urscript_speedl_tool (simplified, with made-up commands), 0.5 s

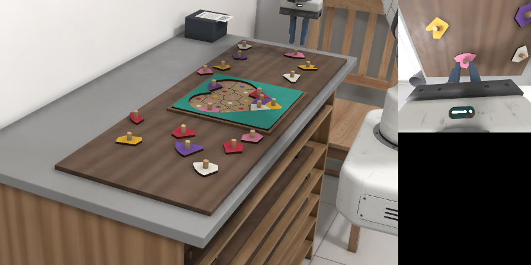R 307 555 1788, 0 100 0, -93 0 38, 20. Camera 617, 2 44 90, 100 -4 0

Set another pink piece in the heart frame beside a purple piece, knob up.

speedl(in_tool([-0.006, 0.002, 0.040, 0.00, 0.00, 0.00]), a=5)
rq_move(208)
